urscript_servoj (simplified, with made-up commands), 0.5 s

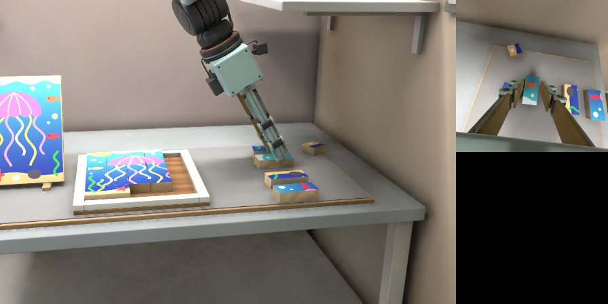R joints 28 57 84 -50 34 -80, 830 -597 798, 2 -50 -87, -100 -4 0, 47. Torso joints 76. Base. Camera -298 -250 1164, 93 -20 -31, -20 -98 2
servoj([0.4959, 0.9873, 1.4585, -0.8673, 0.5964, -1.3934])
rq_move(188)
set_torso([0.076])
set_base([0.000, 0.000, 0.0000])

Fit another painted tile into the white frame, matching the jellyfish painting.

servoj([0.4957, 0.9902, 1.4592, -0.8733, 0.5939, -1.3868])
rq_move(208)
